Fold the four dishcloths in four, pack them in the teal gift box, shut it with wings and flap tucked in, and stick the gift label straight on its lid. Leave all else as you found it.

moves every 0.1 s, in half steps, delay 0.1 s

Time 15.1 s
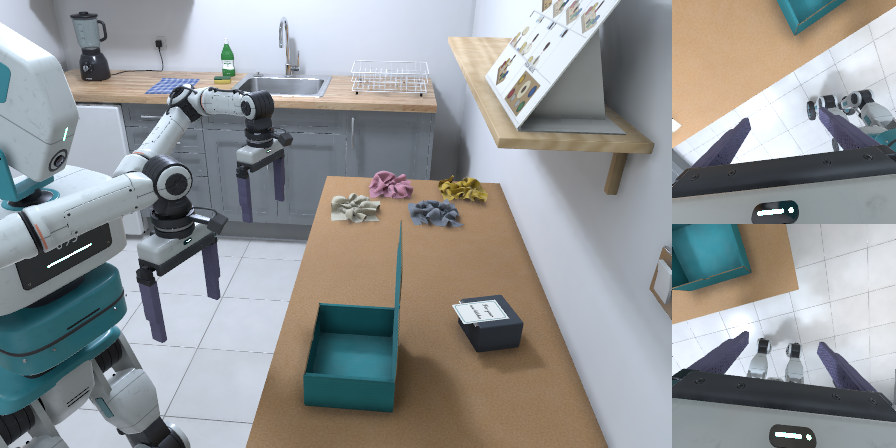C527 R440646449500600500453500412128e381591404 L460649562500600500453500412128e405595612

hold
B500500502
B500500506
B501500512
B501500519
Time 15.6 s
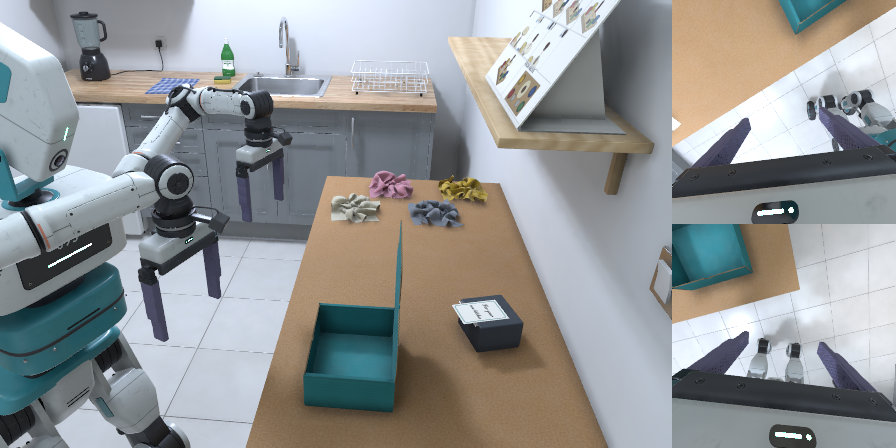C527 R441646450500600500454500411128e382591404 L459649563500600500454500411128e404595612

B502500526
L499500502 B502500532
B502500537
R501500503 B503500543
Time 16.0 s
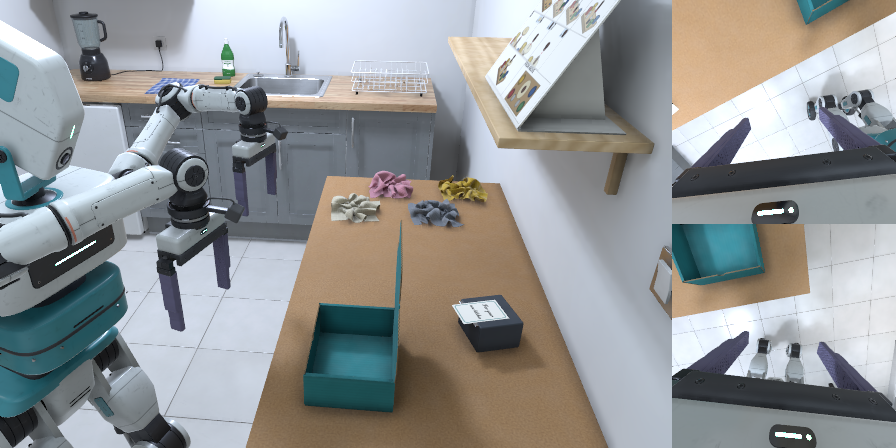C527 R446646458500600500462500408128e390591407 L454649573500600500462500408128e396595616

L499500502 B503500548
B503500553
B504500558
B504500563
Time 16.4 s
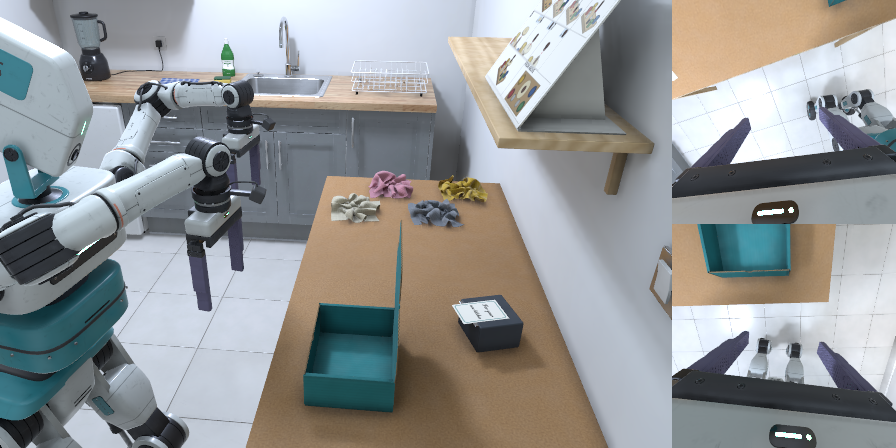C527 R452646474500600500476500403128e404591415 L442649589500600500476500403128e379595622

B504501567
B504501570
L499500502 B505500573
B505500576
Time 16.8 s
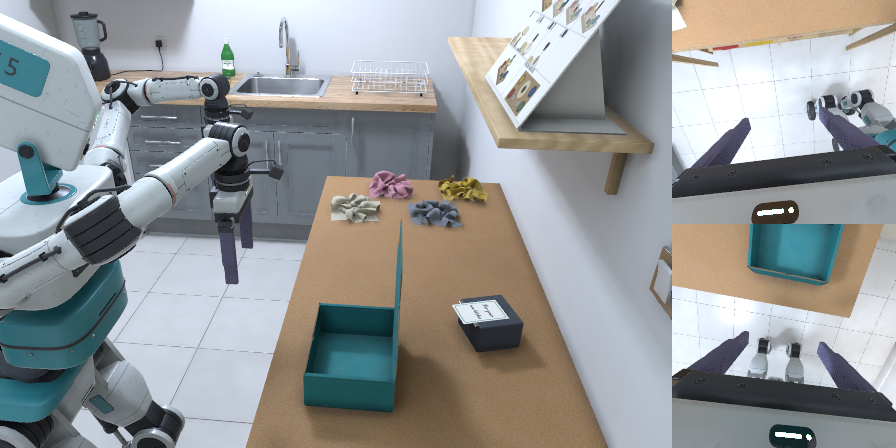C527 R456646497500600500497500400128e421591428 L423649607500600500497500400128e356595627

R500500500 B505500579
B505501581
B505501583
B505500584
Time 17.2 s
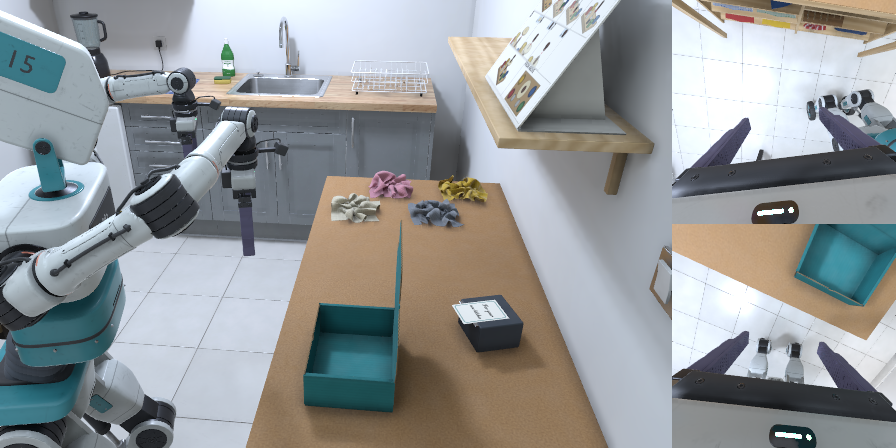C527 R456646524500600500521500402128e438591449 L397649622500600500521500402128e327595625

L498500499 B505500584
B505500584
B505500583
B505500583
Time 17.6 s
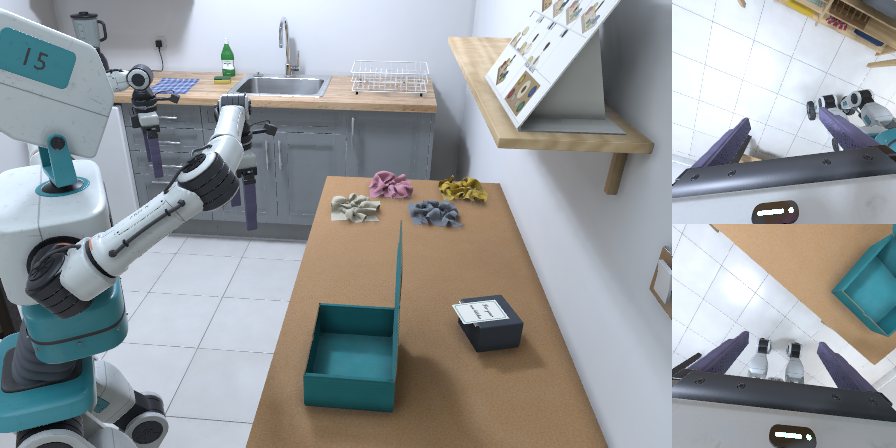C527 R448646551500600500545500411128e450591474 L366649631500600500546500411128e297595616

B506501581
B505501580
B505500577
B505500574
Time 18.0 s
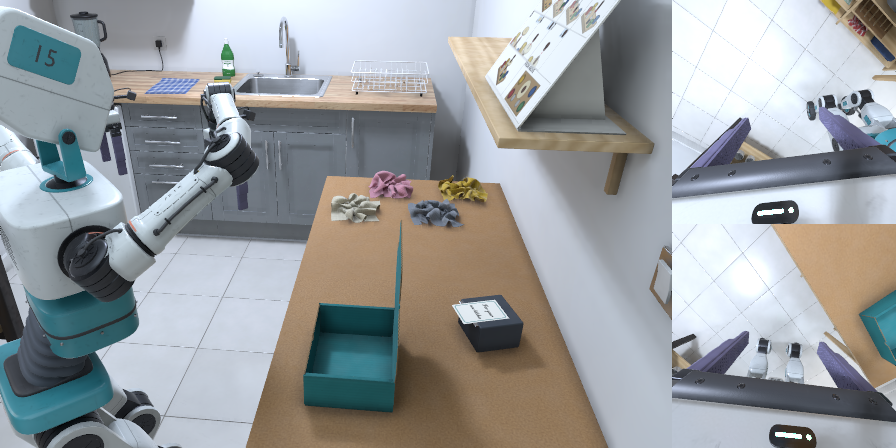C527 R434646575500600500566500425128e455591501 L335649632500600500566500425128e271595600

B505500571
B504501568
B504501564
L500500500 B503500559
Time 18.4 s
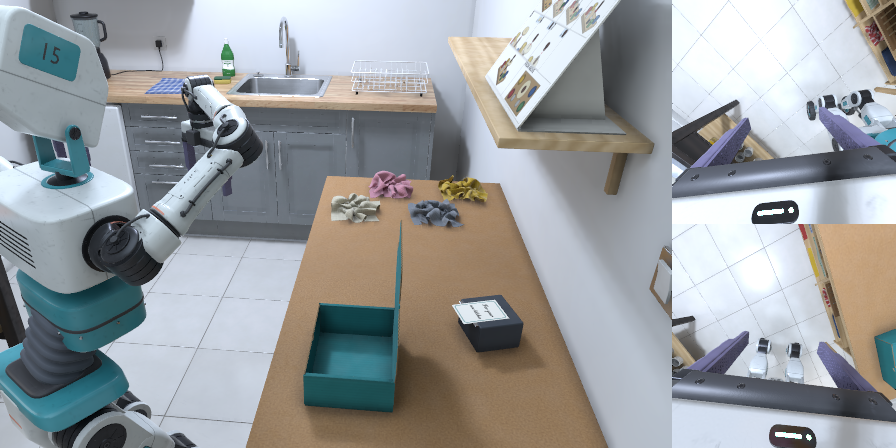C527 R417646592500600500581500441128e454591525 L308649627500600500581500441128e253595582

B503500554
R503500499 B503500550
B503500545
B503500539
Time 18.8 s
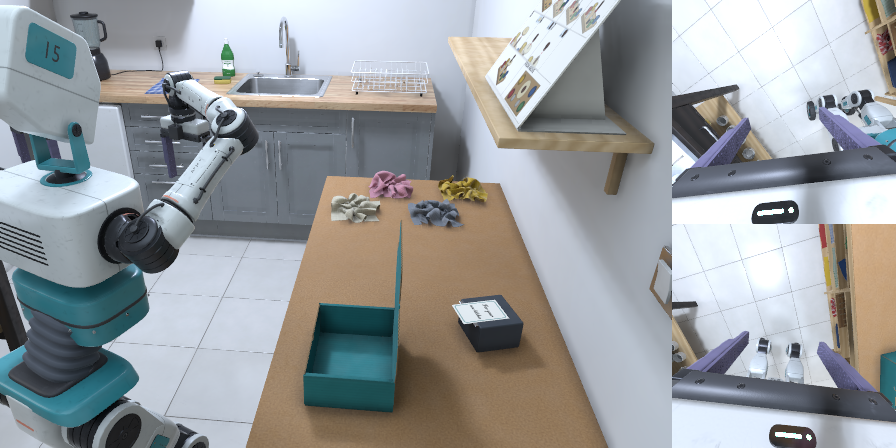C527 R403646602500600500589500455128e449591542 L289649619500600500589500455128e242595565

B502500532
L502500501 B501500527
B501500521
B501500515
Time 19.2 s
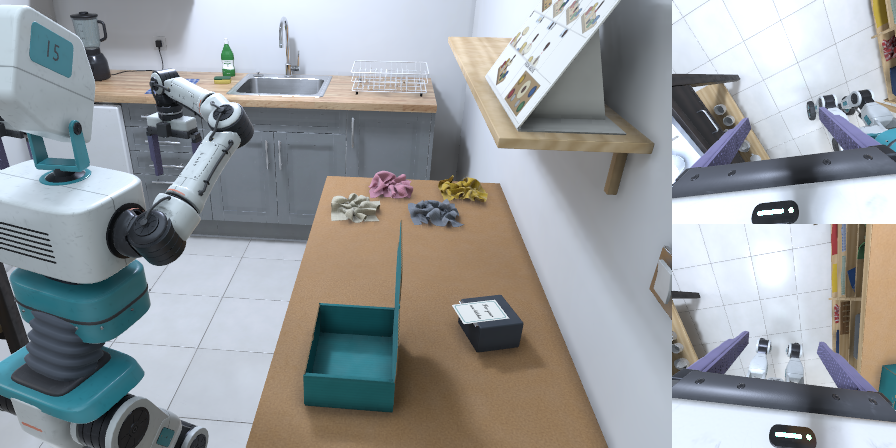C527 R394646607500600500593500463128e445591553 L279649613500600500593500463128e236595554

R503500499 L502500501 B501500508
B502500502
B507500500
B515500500
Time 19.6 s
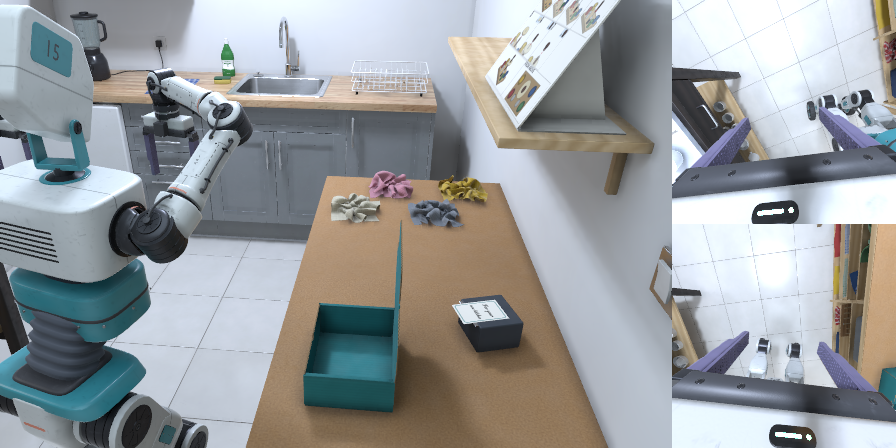C527 R392646608500600500594500465128e444591556 L277649612500600500594500465128e235595551

B524500500
B533500500
B541500500
B548500500
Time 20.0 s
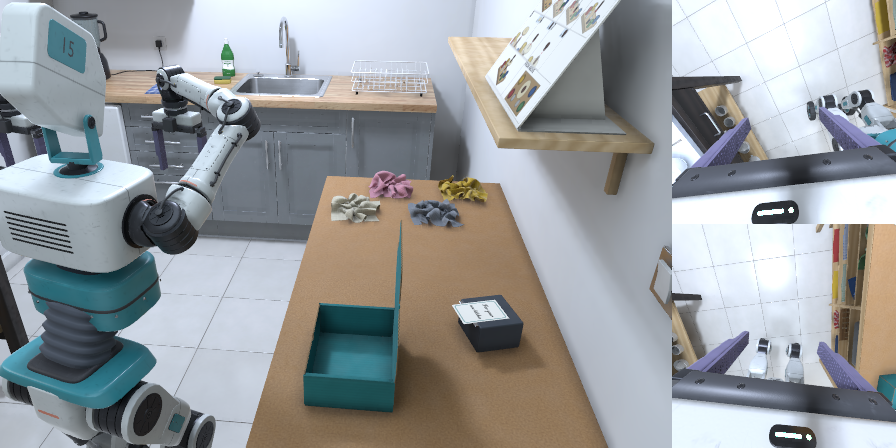C527 R396646619500600500594500465128e448591565 L281649623500600500594500465128e239595560

B554500500
B559500500
B563500500
B566500500
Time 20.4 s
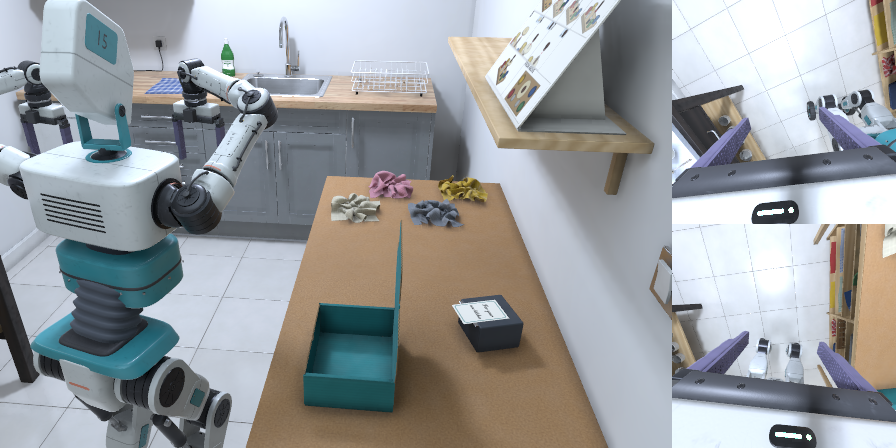C527 R405646642500600500594500465128e456591587 L290649646500600500594500465128e247595582

B568500500
B569500501
B569500501
B567500500
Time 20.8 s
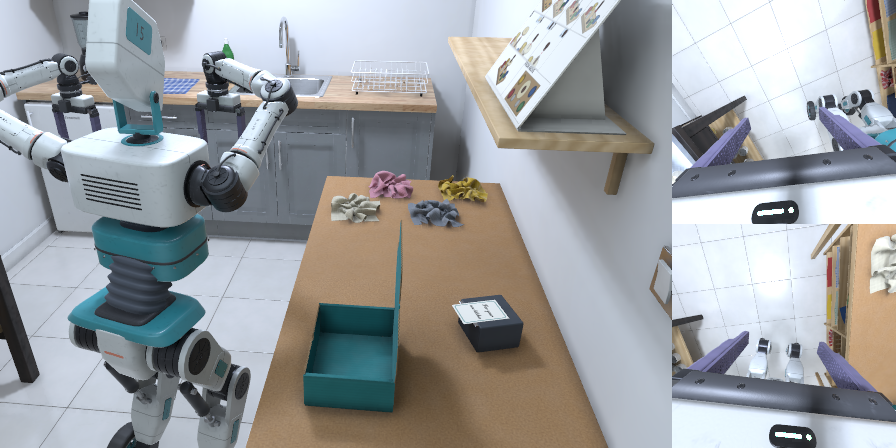C527 R415646671500600500594500465128e466591615 L300649674500600500594500465128e257595610

B564500500
B560500500
B556500500
B550500500
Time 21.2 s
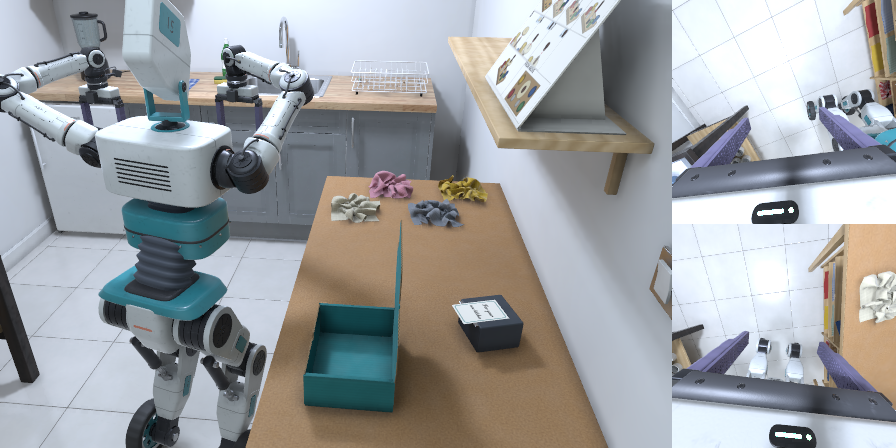C527 R425646697500600500594500465128e476591641 L310649700500600500594500465128e267595636

B543500500
B535500500
B527500500
B519500500
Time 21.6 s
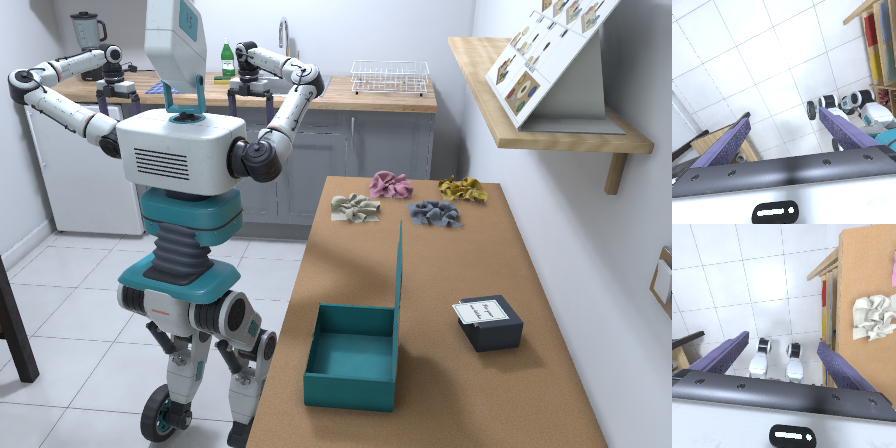C527 R431646714500600500594500465128e483591660 L316649717500600500594500465128e274595655

B510500500
B503500498
B501500493
B502500486
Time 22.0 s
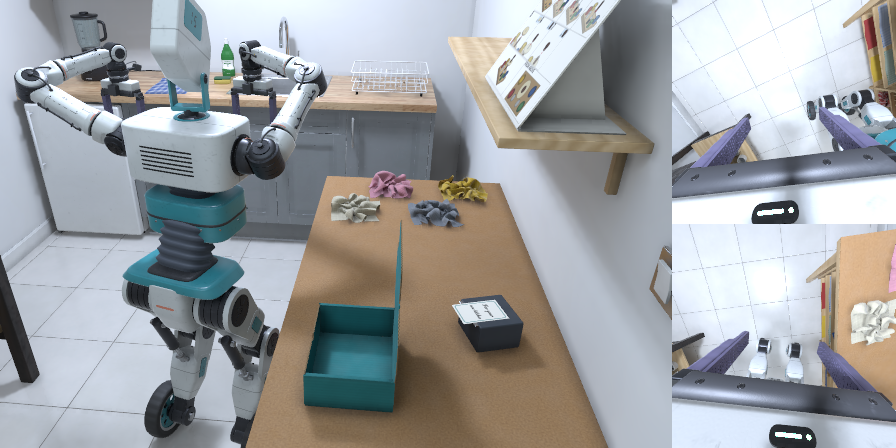C527 R432646717500600500594500465128e485591665 L318649721500600500594500465128e276595660

B504500478
L503500502 B506500470
B508500462
R503500499 B509500456
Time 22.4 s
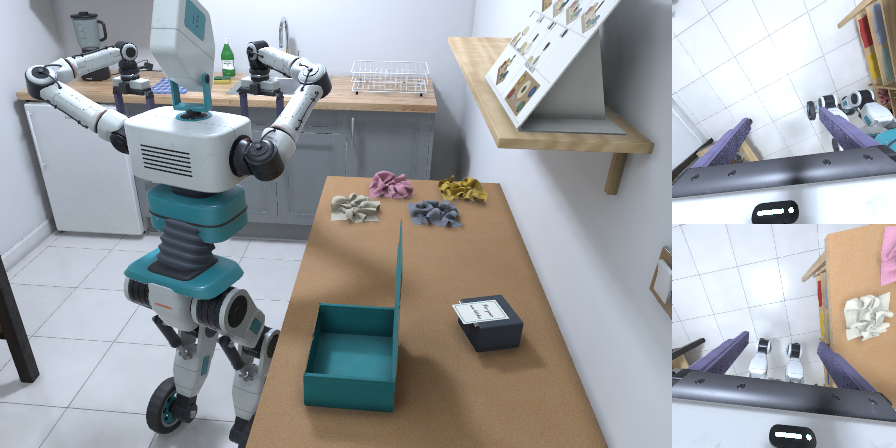C527 R441646716500600500591500458128e488591660 L327649728500600500591500458128e279595669

B510499450
B512499444
L502500501 B513499438
B513500433
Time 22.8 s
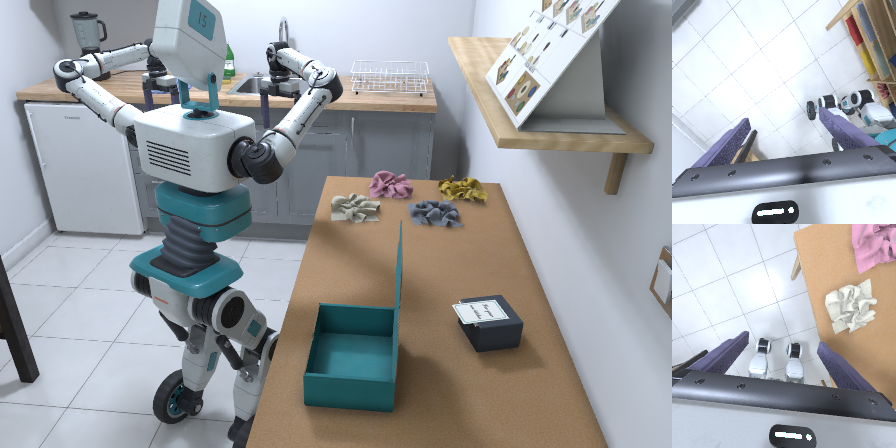C527 R459646711500600500583500444128e497591650 L349649742500600500583500444128e291595690

B513499429
R501500498 B514499425
B516499422
B516499420
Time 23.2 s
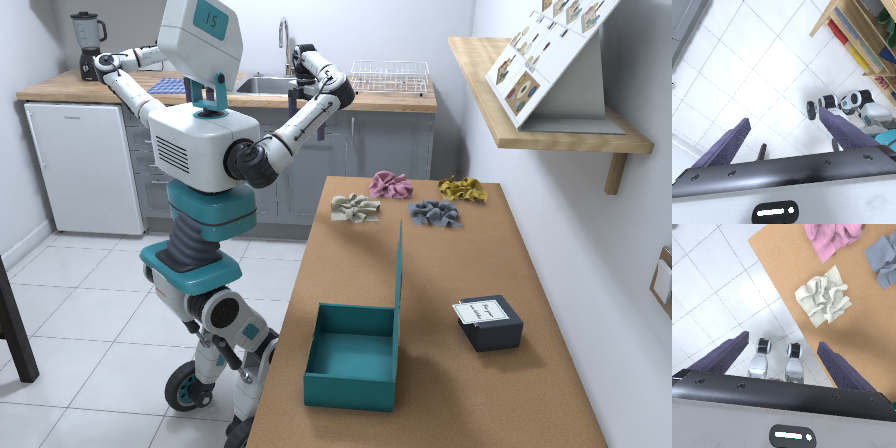C527 R482646700500600500568500427128e505591632 L381649755500600500569500427128e313595716

B516499419
L501498498 B516499418
B516499417
B516498418
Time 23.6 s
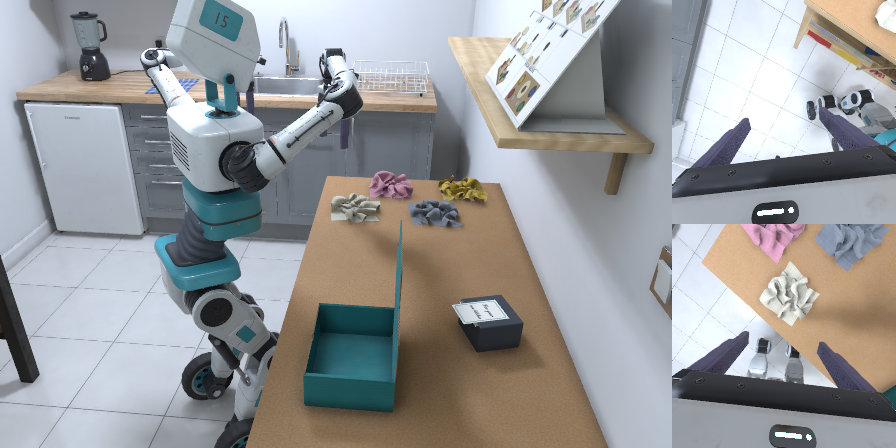C527 R504646682500600500548500412128e509591611 L420649761500600500548500412128e344595740

B516498420
B516499422
B515499424
B514499428
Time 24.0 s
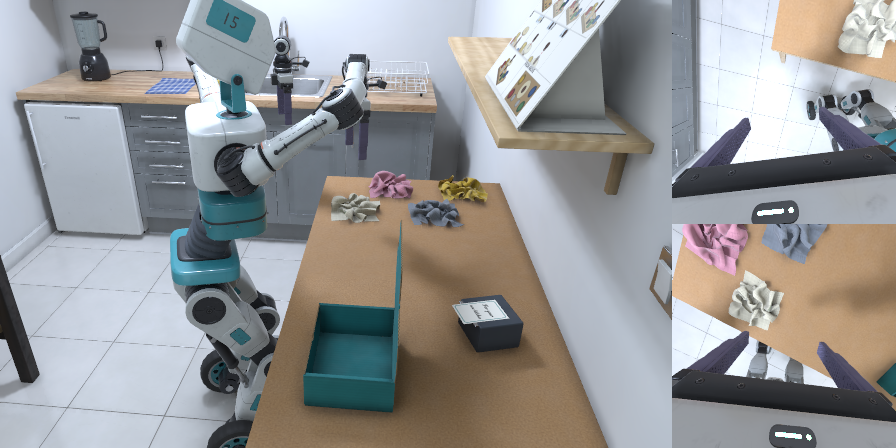C527 R521646660500600500525500403128e509591589 L459649756500600500526500403128e380595754

B513499432
B512500437
B511500442
R499500502 L499500502 B510499448
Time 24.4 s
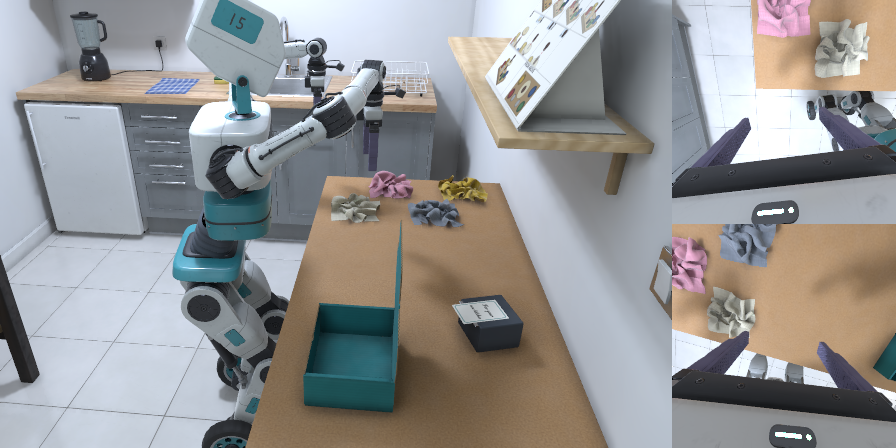C527 R530646639500600500505500400128e504591571 L489649746500600500505500400128e413595760

B509499454
B508500461
B506500468
L499502502 B505500476
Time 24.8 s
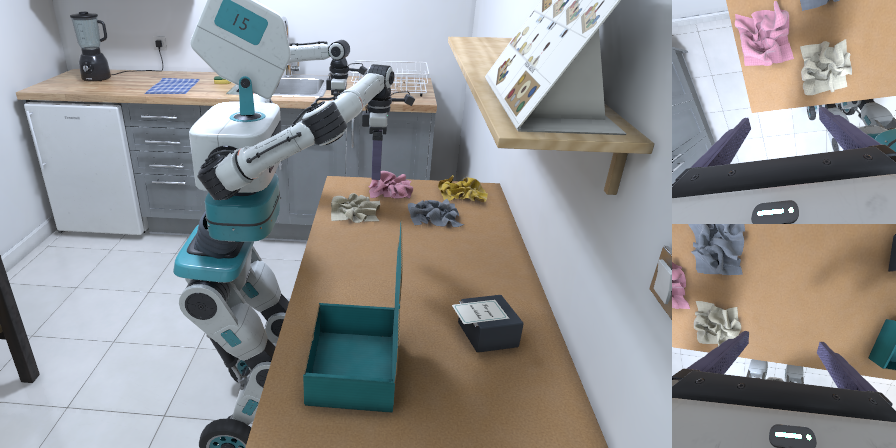C527 R534646624500600500492500400128e498591560 L507649735500600500492500400128e435595760

R499500502 L497500501 B503500483
R501500503 B502500491
hold
L499500502
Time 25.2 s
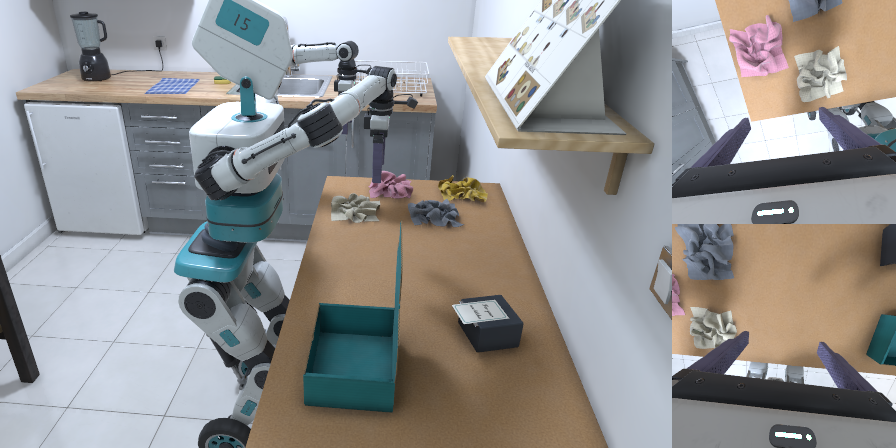C527 R535646619500600500487500401128e496591556 L513649732500600500488500401128e444595759

hold
hold
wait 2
R499502502502502501500
R497504505502504501500
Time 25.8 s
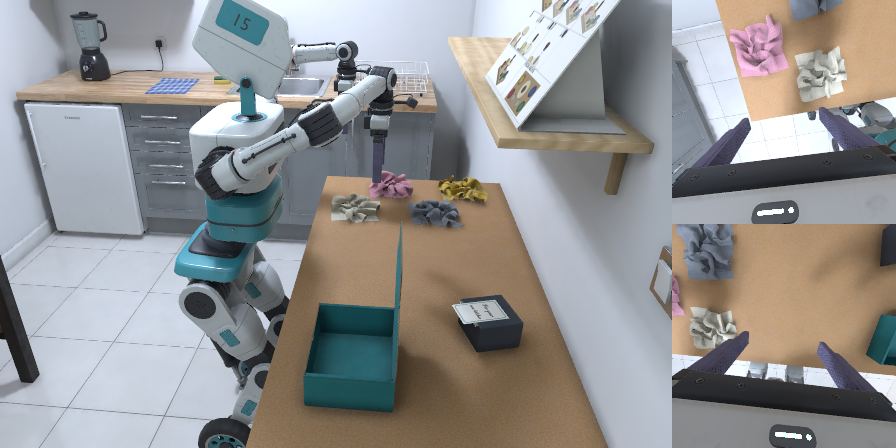C527 R535646619500600500487500401128e496591556 L513649732500600500488500401128e444595759

R494506510502508504500
R492510516504512505500
R490514520507516507500
R488516523509518508500
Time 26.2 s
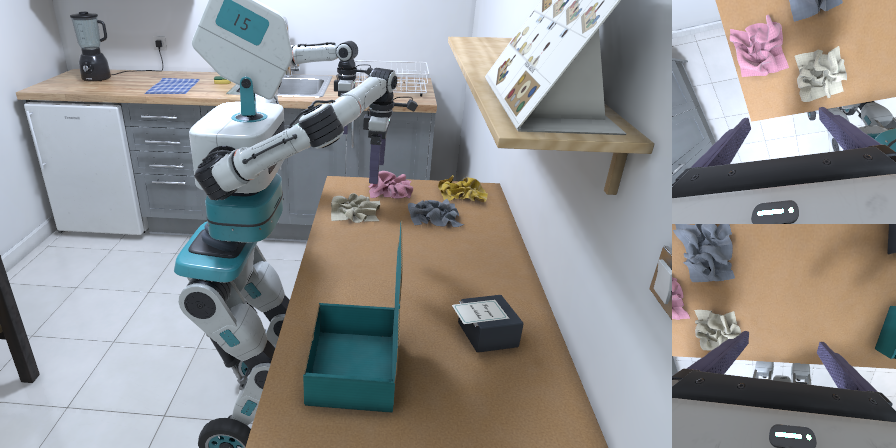C527 R534648622497600503480502402128e497592557 L513649732500600500488500401128e444595759

R486516527510522511500e504504505
R482518533509526512500
R481518538509532515500
R478520540510534518500
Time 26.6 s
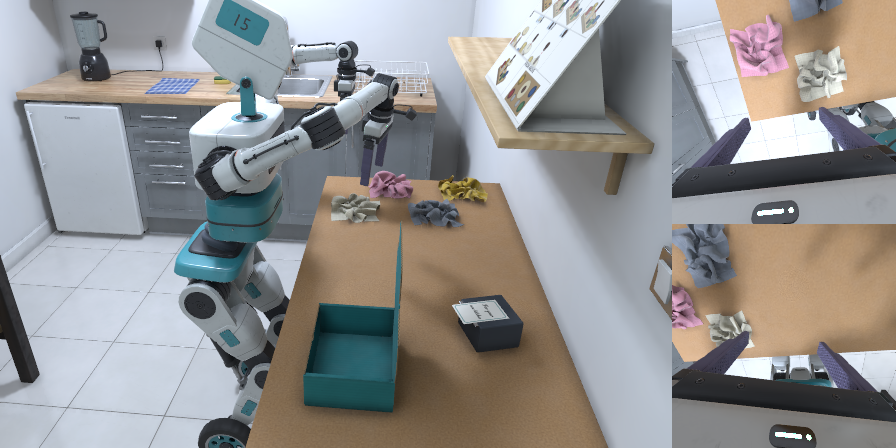C527 R530652629490599511462506408128e498593557 L513649732500600500488500401128e444595759

R477520542511538521500
R473520547511542523500e508514502
R471520550509544527500e505512503
R469518554509548531500e509516508
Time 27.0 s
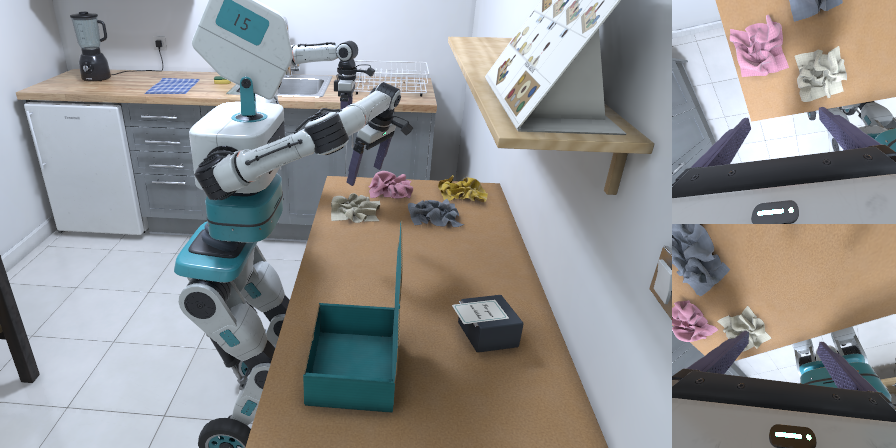C527 R525656638479595523435504424128e500597559 L513649732500600500488500401128e444595759

R470516557507552535500
R471512559508554537500
R470510561504556543500
R470508561501558548500
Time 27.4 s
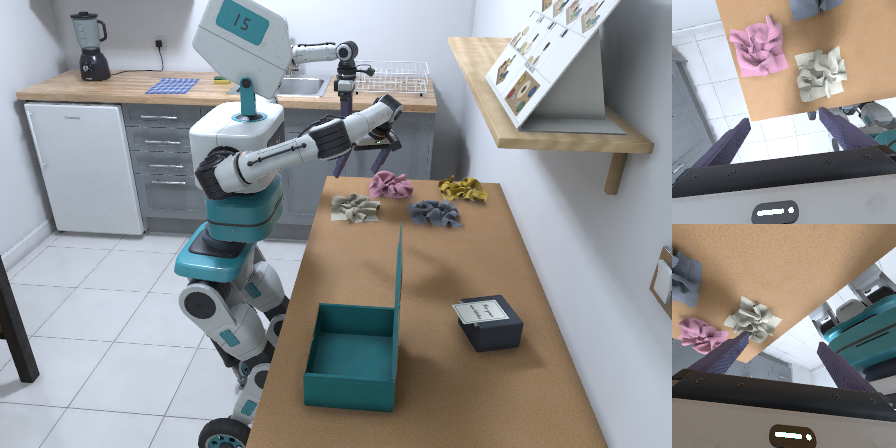C527 R518660651466586539412486455128e502601560 L513649732500600500488500401128e444595759

R472504565501562552500e509520508
R473500568499564558500
R474494569497564566500
R478486574496564575500
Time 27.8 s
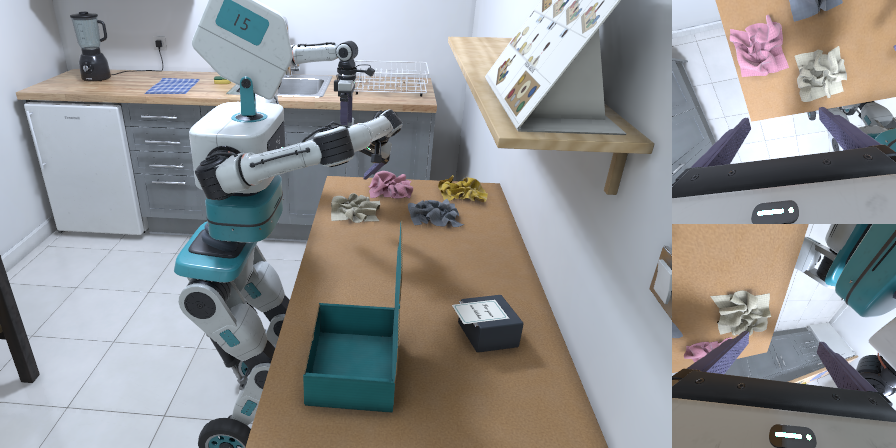C527 R512660666456569557415448498128e504606562 L513649732500600500488500401128e444595759

R482476578495566584500e508526510
R491464584495568596500e506524509
R505454580497566601500e507528504
R520452571500560599500e506530501
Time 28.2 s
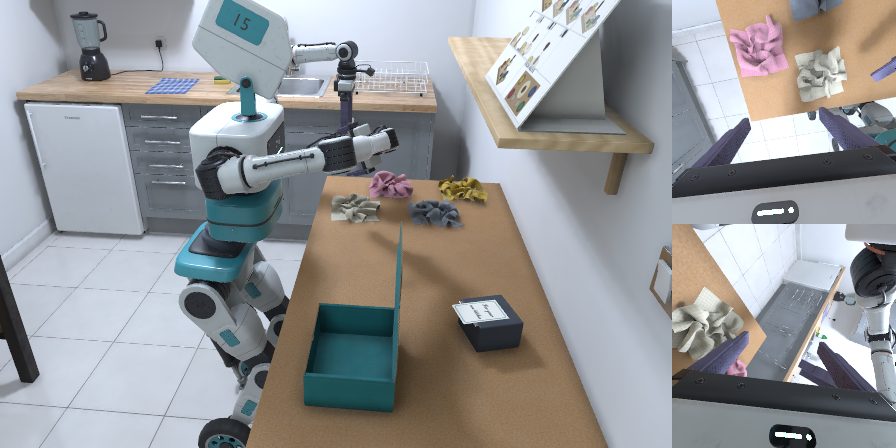C527 R509654683452540578474408531128e506612565 L513649732500600500488500401128e444595759

R536454560502554593500e504526500
R548462548501550590500e504524498
R557472537501546587500e502518497
R562488529500544584500e502518497
